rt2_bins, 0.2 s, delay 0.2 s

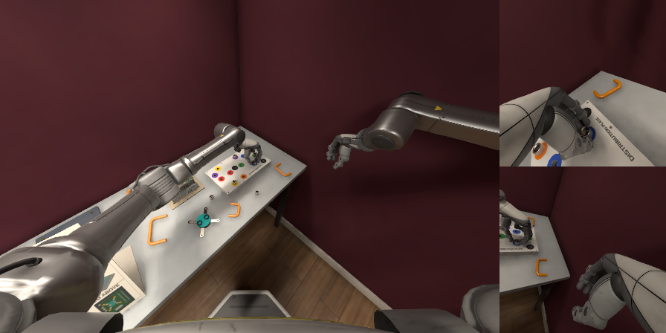R 567 -318 1015, -4 7 -100, 100 -7 -4, 30, tips 15 28 134, 25 74 135, 7 73 135, -11 44 71. L 741 -29 845, -10 -12 -99, -53 84 -5, 21, tips 15 -31 134, 26 -68 135, 6 -68 136, -11 -46 61. Base. Camera 136 -3 1458, 68 0 -73, -1 -100 0

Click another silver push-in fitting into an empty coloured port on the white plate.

0 128 128 128 128 128 128 183 128 128 128 128 128 128 128 128 128 128 128 128 128 128 133 140 117 125 183 128 128 128 128 128 128 128 128 128 128 128 130 128 128 128
